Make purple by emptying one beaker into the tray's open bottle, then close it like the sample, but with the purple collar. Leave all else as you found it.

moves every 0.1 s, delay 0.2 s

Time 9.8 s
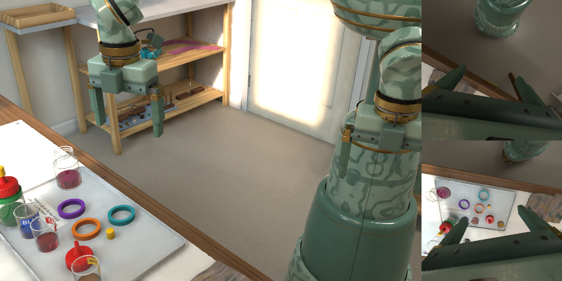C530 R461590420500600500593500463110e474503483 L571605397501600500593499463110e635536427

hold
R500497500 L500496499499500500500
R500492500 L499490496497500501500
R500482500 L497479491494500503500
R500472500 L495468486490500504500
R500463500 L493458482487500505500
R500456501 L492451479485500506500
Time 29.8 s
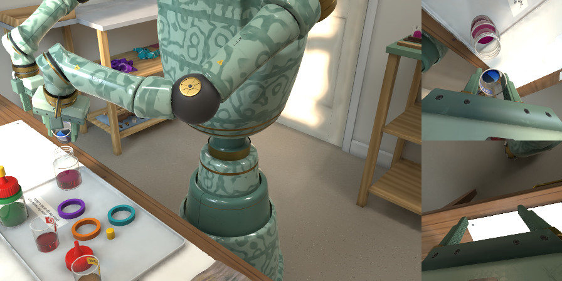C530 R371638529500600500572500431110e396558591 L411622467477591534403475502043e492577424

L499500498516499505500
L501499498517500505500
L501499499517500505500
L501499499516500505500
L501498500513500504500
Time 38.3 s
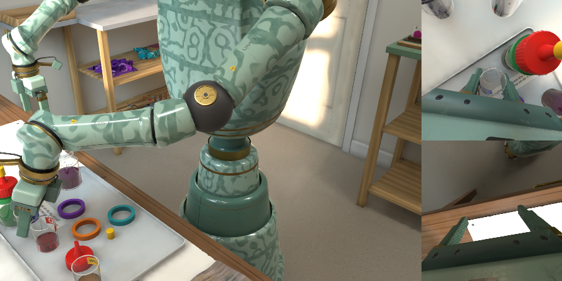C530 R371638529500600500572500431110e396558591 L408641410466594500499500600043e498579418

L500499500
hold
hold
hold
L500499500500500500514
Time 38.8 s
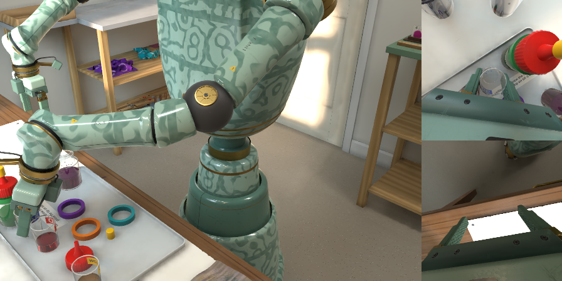C530 R371638529500600500572500431110e396558591 L408641410466594500499500600043e498578418

hold
hold
L502495500
L503487500
L506474500
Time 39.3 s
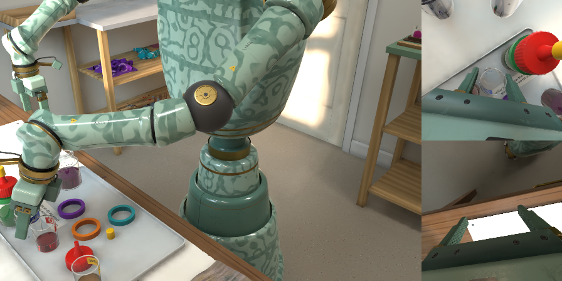C530 R371638529500600500572500431110e396558591 L408641410466594500499500600057e498578418

L509461502500500500503
L514452505501497498500
L518450510503493494505
L522466521505486490500e499482489
L524487532506480486505
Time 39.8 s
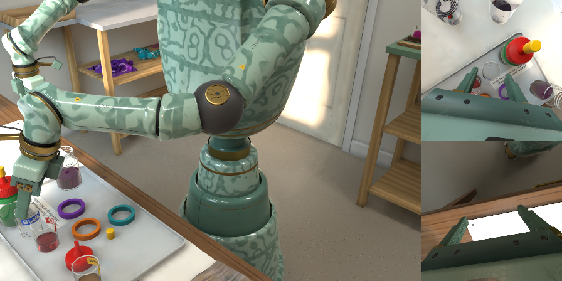C530 R371638529500600500572500431110e396558591 L412623411467594499496499600065e503573410

L523512535505477483500
L518528532504477483500
L513533522503480486500
L508529512502485490500
L504521505501491494500
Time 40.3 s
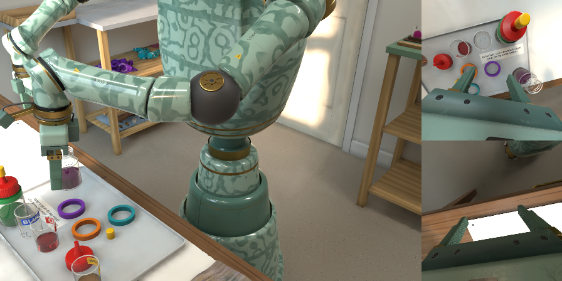C530 R371638529500600500572500431110e396558591 L423624426492600500460497591070e498572414

L502513502500496497503
L501505501
hold
L500500500500500500500
hold
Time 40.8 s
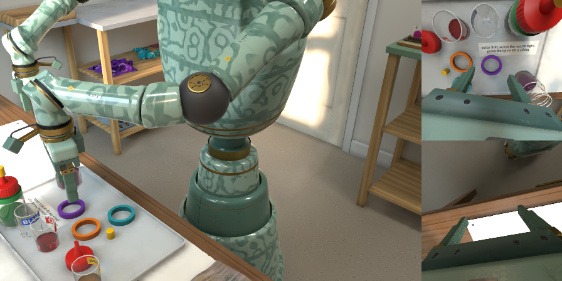C530 R371638529500600500572500431110e396558591 L424632428500600500449500586073e496574417

L500499500
hold
hold
hold
L500505500500500500497
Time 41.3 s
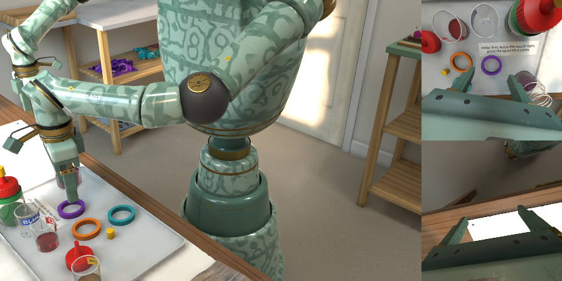C530 R371638529500600500572500431110e396558591 L424632428500600500449500586073e496574417

L501511500500499500495
L501518500
L500521500
L500519500
L501514500
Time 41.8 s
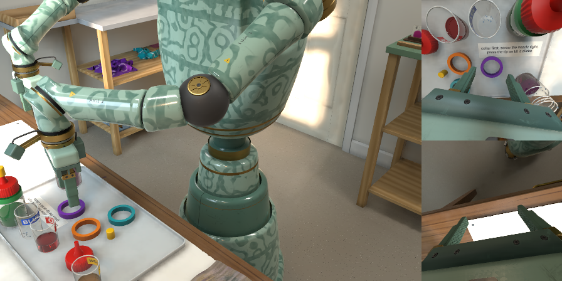C530 R371638529500600500572500431110e396558591 L424638428500600500448500586068e496577419

L501510500
L500508500
L500505500
L500503500
hold
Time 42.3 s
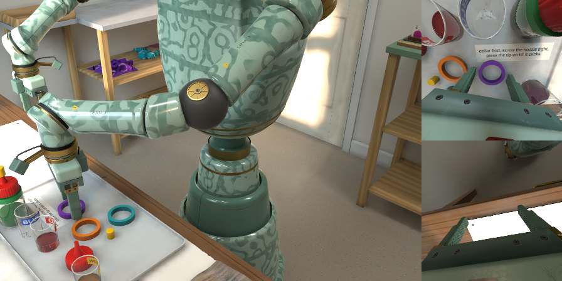C530 R371638529500600500572500431110e396558591 L424645428500600500448500586068e495579421

hold
L501499501500500500485
hold
L500500500
hold
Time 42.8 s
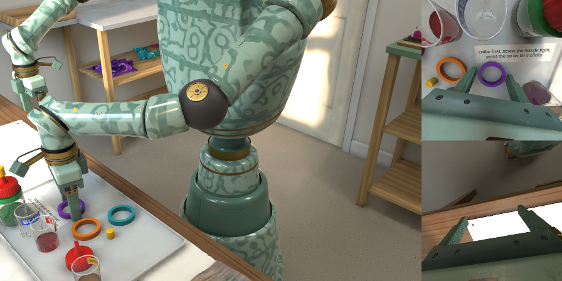C530 R371638529500600500572500431110e396558591 L424645428500600500448500586056e496579421

L500500500500500500495
hold
hold
hold
hold
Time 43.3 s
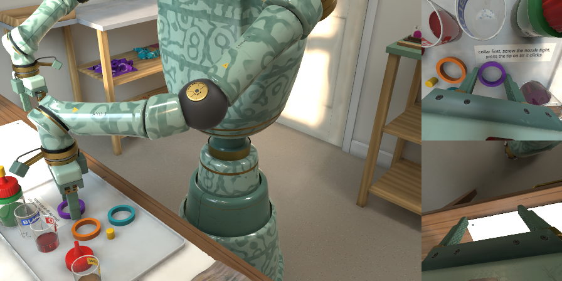C530 R371638529500600500572500431110e396558591 L424645428500600500448500586056e495579421

hold
hold
R503499496498503499500 L501495500500498500500
R507499490496506497500 L501488501501494500500
R512499481493512494500 L500475502502487500500
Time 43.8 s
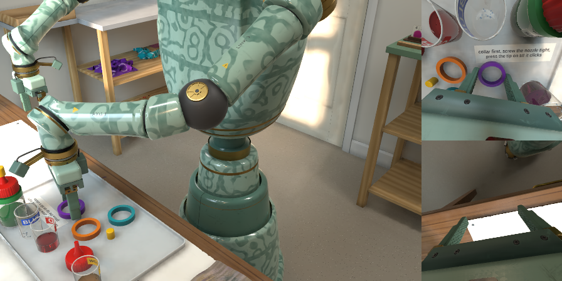C530 R371638529500600500572500430110e396558591 L424645428500600500448500586056e496579421

R516498474491517491500 L499465503503480499500
R517498471489520489500 L498459507503474499500
R517498471489520487500 L497458513504470498500
R517497472490521486500 L494460520504468498500
R516497473490520485495 L491466526505468497500
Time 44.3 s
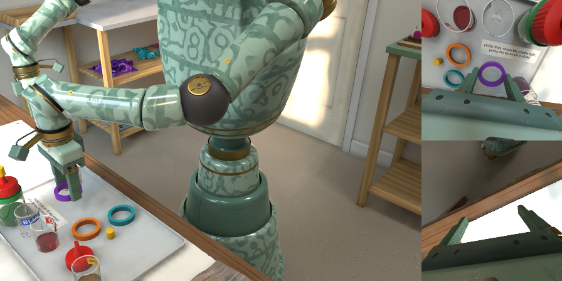C530 R378638517512598484549480415110e396561589 L424630430500600504423497564056e495572416

R516497474491520484500 L489477533505470497500
R516497475491519483496 L488486536504472497500
R515497475492519482500 L489494534503477498500
R514496475493518481496 L491499527502483498500
R515496475494518480500 L494504518502489499500
